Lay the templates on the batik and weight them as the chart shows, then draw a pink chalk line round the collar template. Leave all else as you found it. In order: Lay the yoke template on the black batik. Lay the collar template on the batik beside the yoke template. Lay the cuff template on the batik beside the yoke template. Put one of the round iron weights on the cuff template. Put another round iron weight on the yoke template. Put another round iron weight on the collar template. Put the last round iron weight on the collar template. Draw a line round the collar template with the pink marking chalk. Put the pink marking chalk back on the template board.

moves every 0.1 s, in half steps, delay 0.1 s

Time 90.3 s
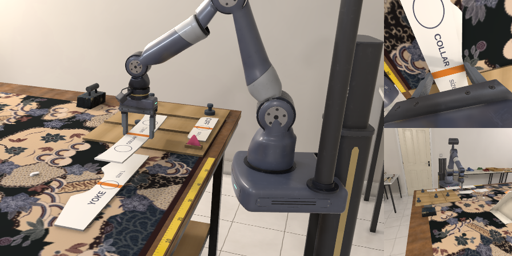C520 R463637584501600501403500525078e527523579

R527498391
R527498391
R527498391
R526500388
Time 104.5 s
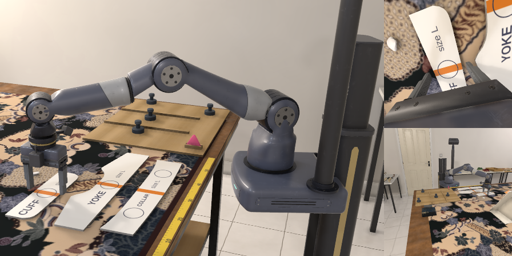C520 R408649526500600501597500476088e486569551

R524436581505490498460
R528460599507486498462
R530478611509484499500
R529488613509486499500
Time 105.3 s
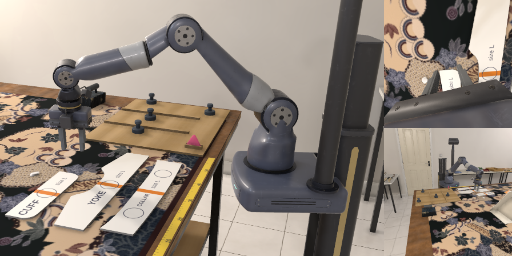C520 R418638567501599511600500495044e497546570

R530498611509484499500
R529496613508484501500
R531496613508486501500
R532496612510486502500
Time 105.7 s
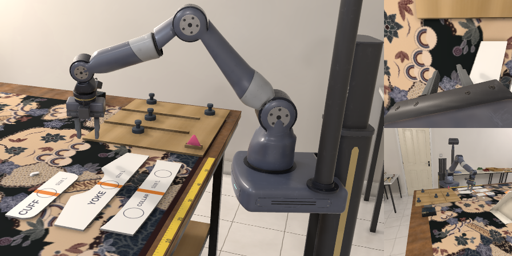C520 R424638591499599517600500507044e501541580

R530496611510484502500
R530496611508484501500
R529496613508484501500
R530498611510484502500
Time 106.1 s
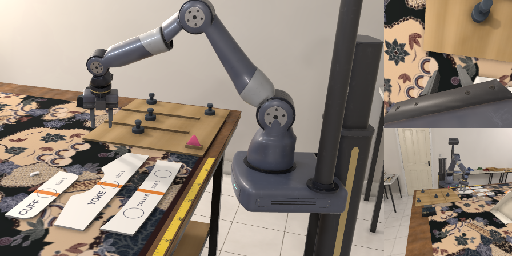C520 R430637615496597522598500519044e506538589

R530496611510484502500
R528496610510486502500
R528496610509486503500
R530496611508484503500
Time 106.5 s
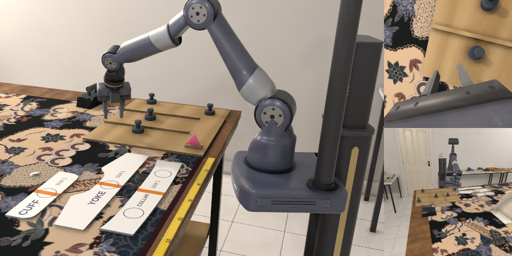C520 R436637643491595528595500532044e510537599

R531496609508484503500
R528496610509484503500
R527496608509486503500
R528496610509486503500
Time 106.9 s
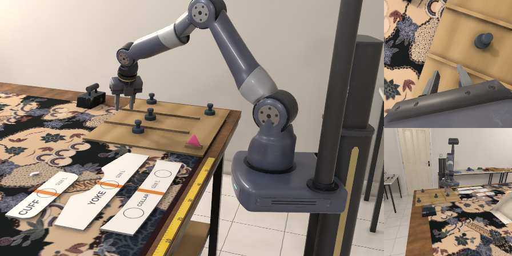C520 R441636667485593532590500543044e513538609

R529498608507484505500
R528496610507484505500
R529496608509484505500
R529496608509484505500
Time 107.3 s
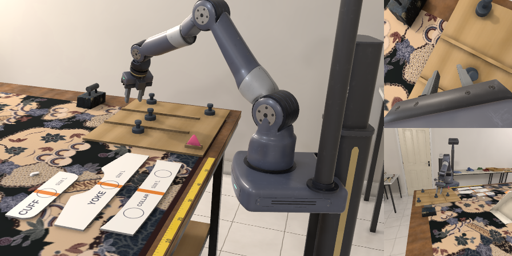C520 R446636688479591534585500552044e517542620

R528496610507484505500
R528496610507484505500
R527496608509486505500
R529498608509486505500
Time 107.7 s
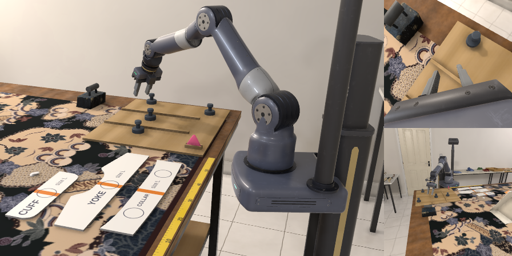C520 R452636712471589536579501562044e520551633

R527502603507484505500
R526504599507484505500
R518508573507490505500
R512510543505494504500
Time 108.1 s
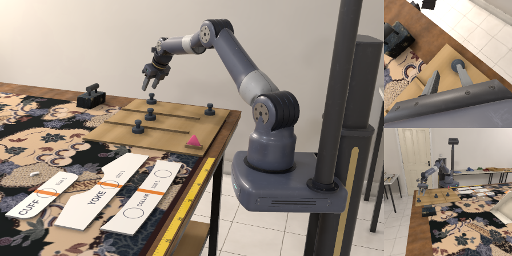C520 R457637736463586537571500570044e523564645

R505506517
hold
R501498498
hold
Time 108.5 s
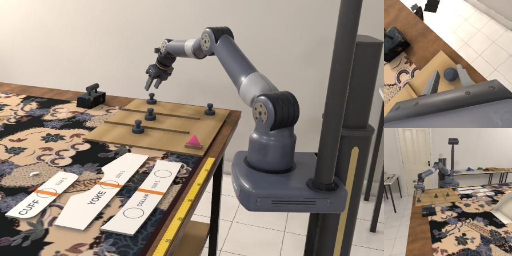C520 R458638738462585537570500571044e523566647

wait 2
R499498496
hold
R499498496
hold
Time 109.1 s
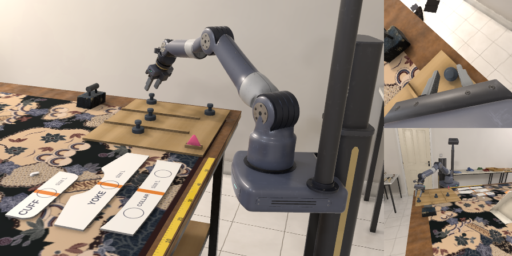C520 R458638738462585537570500571044e523566646

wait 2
R501508498
R501520498
R501534498
R501540498
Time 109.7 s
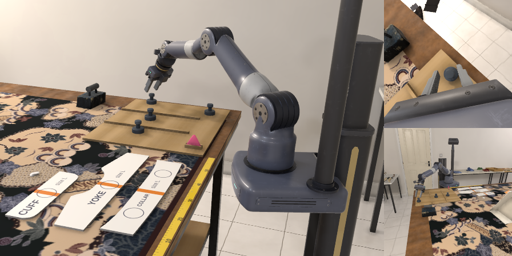C520 R458643738462585537570500571044e523567647

R501534498
R501522498
R503508499
hold
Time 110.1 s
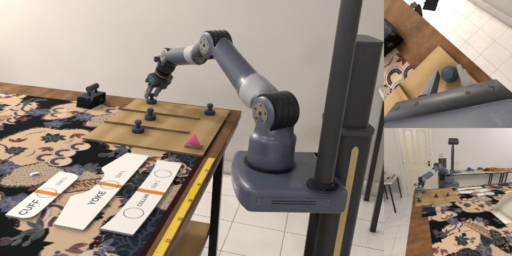C520 R458648737462585537570500571044e522570648

hold
R501498498500500500460
R501498498500500500460
R501498498500500500460
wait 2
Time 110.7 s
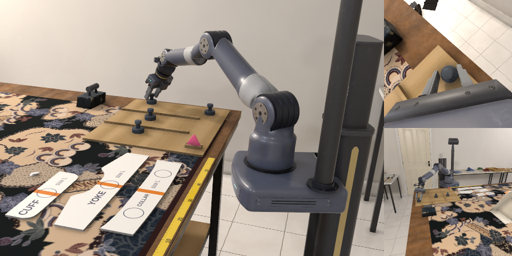C520 R458648738462585537570500571044e522570648

hold
R501498498500500500464
hold
hold
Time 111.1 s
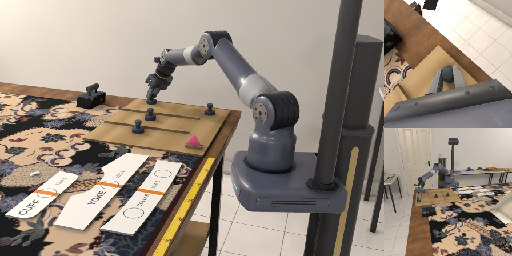C520 R458648738462585537570500571025e522570648

hold
R501480498
R498460493
R491444465
R484444433
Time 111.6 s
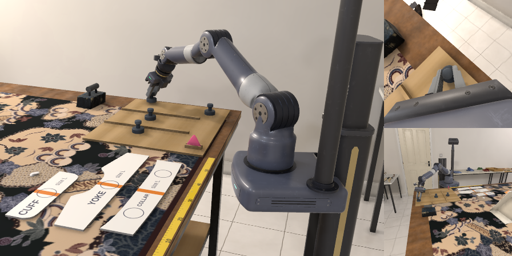C520 R457644736463585537570500571025e523565645

R478454407
R474476395
R472488390
R472494388
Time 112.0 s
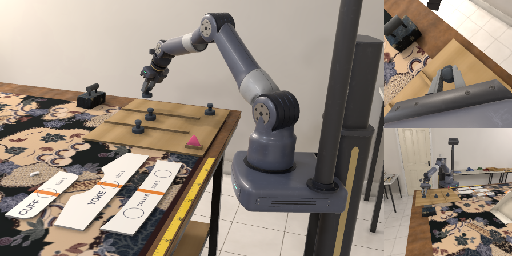C520 R451636713462585537570500571025e522548632

R474496391
R474498391
R472496390
R472496390
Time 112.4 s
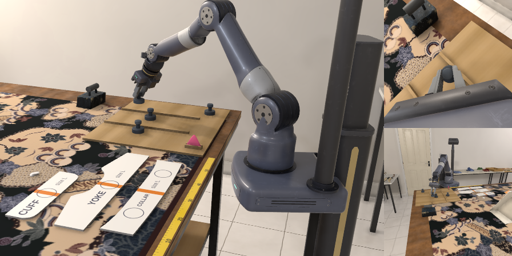C520 R446636689463585537570500571025e520539619

R472498390
R474498391
R472498388
R472496388
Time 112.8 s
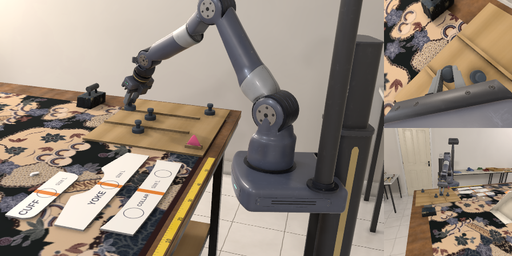C520 R441636669463585537570500571025e519534607

R472498390
R474498391
R472498390
R472496390
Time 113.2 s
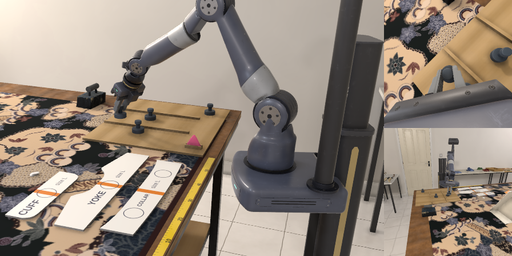C520 R434636642463585537570500571025e517531596

R474498391
R474498389
R474498391
R471498392
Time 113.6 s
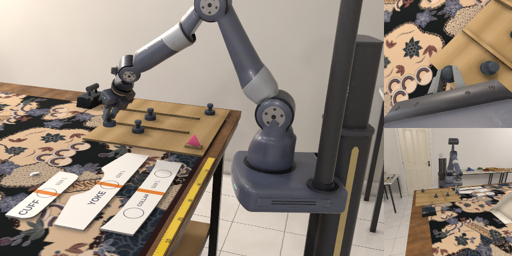C520 R429636621463585537570500571025e514530585

R473498392
R472498390
R472498390
R473498392
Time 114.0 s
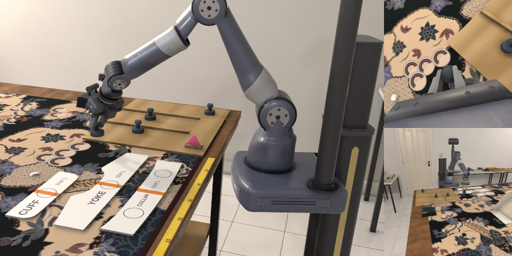C520 R422636594463585537570499571025e511532574

R474496391
R474498391
R473498392
R473498392
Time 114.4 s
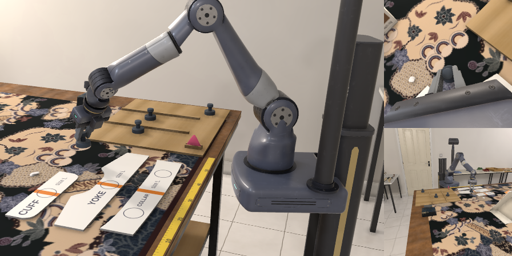C520 R417636573463585537570499571025e507537563

R473496392
R474498391
R473500392
R473506392
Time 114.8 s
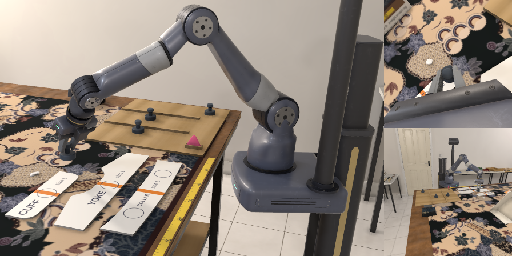C520 R412636549463585537570499571025e502545552

R473518397
R475530404
R483540434
R492544463
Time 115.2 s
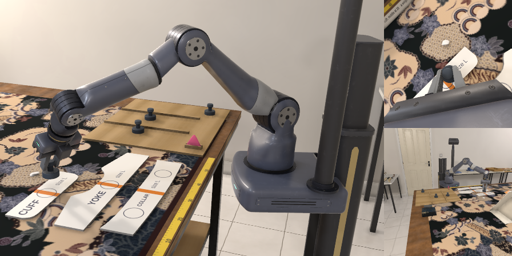C520 R406643526463585538570499571025e497558540

R498534489
R501516498
R503506503
hold
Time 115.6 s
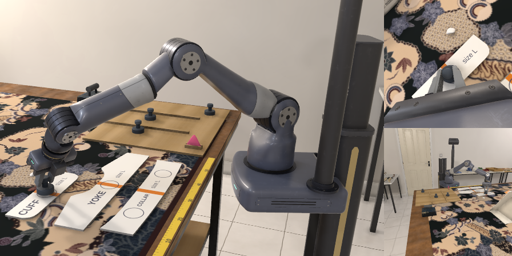C520 R405648524463585537570499572025e495561539

hold
hold
hold
hold
R503494503
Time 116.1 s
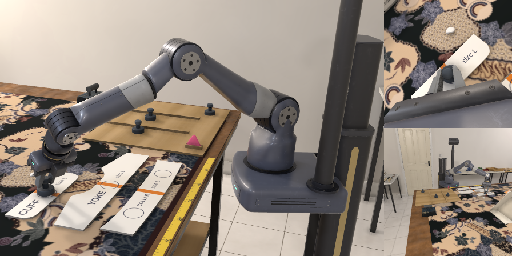C520 R406648525463585537570499572025e495561539

R502494505
hold
hold
hold
R503500499
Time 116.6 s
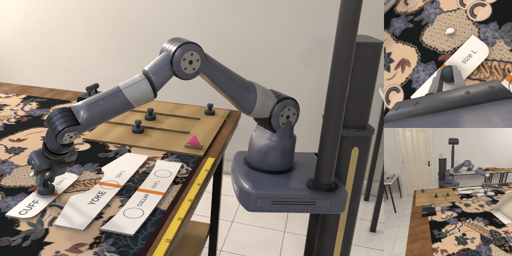C520 R406648525463585537570499572025e495561539

R503504499500500500519
hold
hold
hold
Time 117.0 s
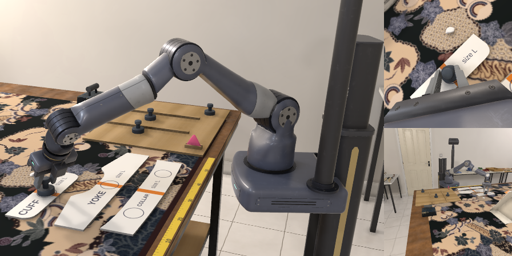C520 R406649525463585537570499572043e495561539

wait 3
R503496503
R503490503
R502476501
R502464505
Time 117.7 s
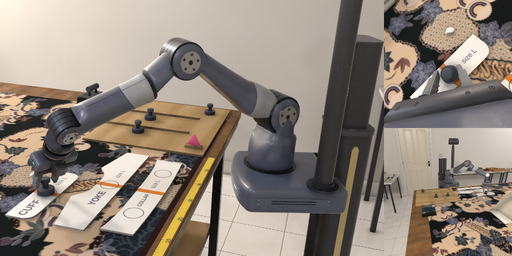C520 R406648525463585537570499572044e496560539

R513456528496496499500
R524454558493494495500
R536468583492490493500
R542488596491488490500
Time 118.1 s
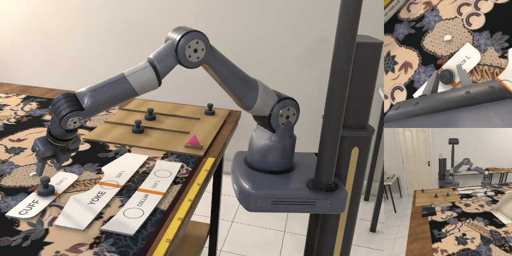C520 R409639533463587533567500574044e501548548

R544496601491488488500
R544498603491488488500
R544498601493488489500
R546496604493488489500
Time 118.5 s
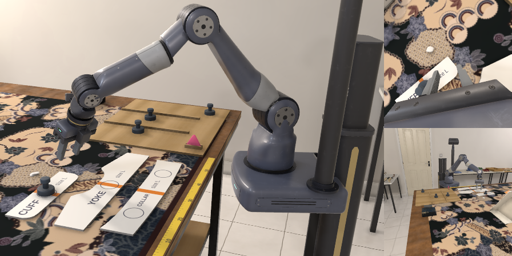C520 R418638554468592524560500580044e506538561

R546496604491488488500
R544498603491488488500
R542498600493486489500
R544498601493486489500
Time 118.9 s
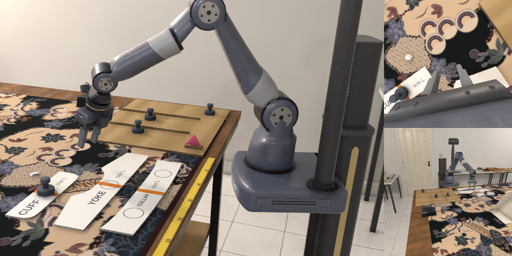C520 R426638577474595516552500585044e512532574

R546496602494488487500
R546498602494488487500
R546498604494486487500
R546498604494486487500
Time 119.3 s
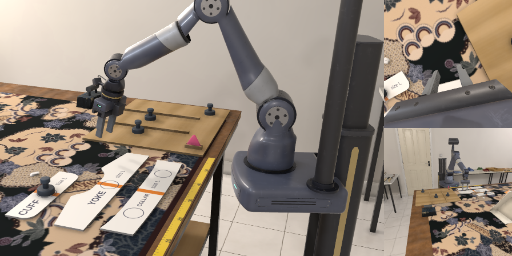C520 R436638599481598509544500590044e515530585

R545496599496488488500
R544496601496488488500
R546496604497486486500
R546498602497488486500
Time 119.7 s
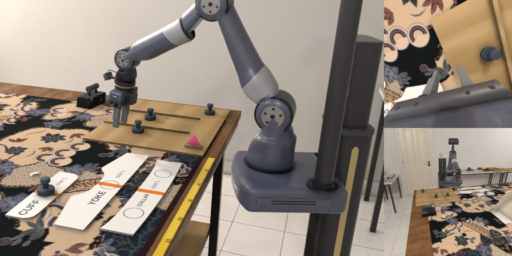C520 R446637624491600503534501594044e517531596

R543502598496488488500
R541506593498488489500
R531510568499492491500
R520514539500496494500
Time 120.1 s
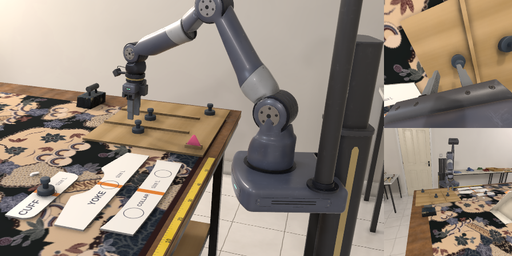C520 R453638642498600500527501596044e517535606

R511510517
R502502505
hold
hold
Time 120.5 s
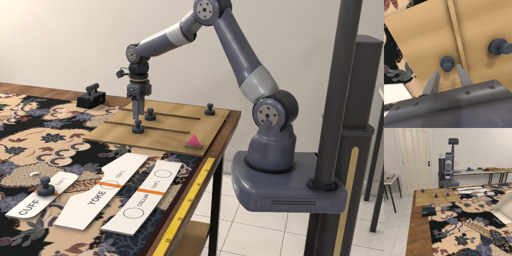C520 R455640645500600500525500597044e516536608

hold
hold
R501500498
R499500496
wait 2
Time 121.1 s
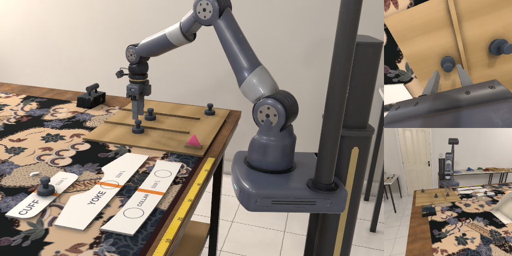C520 R454640645500600500525500597044e516536607

hold
R502518501
R502536501
R502540501
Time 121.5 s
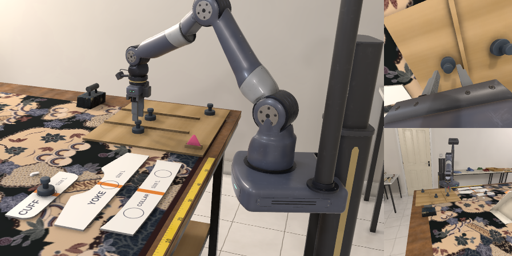C520 R455645645500600500526500597044e514537608

R501532498
R503518499
R503506499500498500500
hold
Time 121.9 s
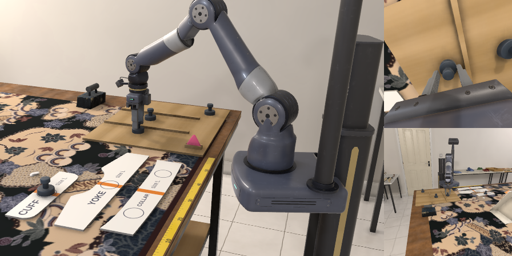C520 R455648645500600500525500597044e513539609

R500498500500500500460
R500498500500500500460
R501498498500500500460
R503500499
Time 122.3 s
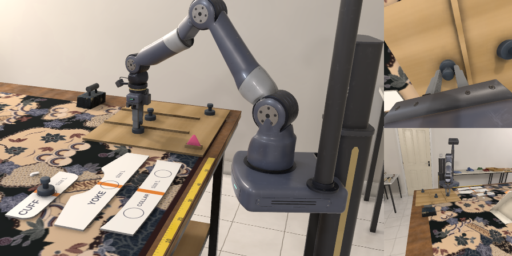C520 R455648645501600500525500597025e513539609

hold
hold
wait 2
R502482501
R500466494
